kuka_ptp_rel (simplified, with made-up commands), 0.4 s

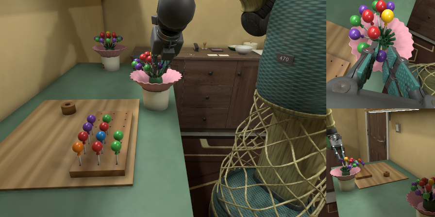R joints 145 4 26 116 -50 -76 -14, 585 -187 196, -20 -65 -74, -94 33 -3, 19. Torso joints 615. Camera 917 392 380, -46 -76 -46, -86 51 2

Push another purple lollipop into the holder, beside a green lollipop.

PTP_REL {A1 -0.24, A2 0.19, A3 -0.58, A4 0.51, A5 -0.54, A6 0.74, A7 0.22}
GRIP(11.7)
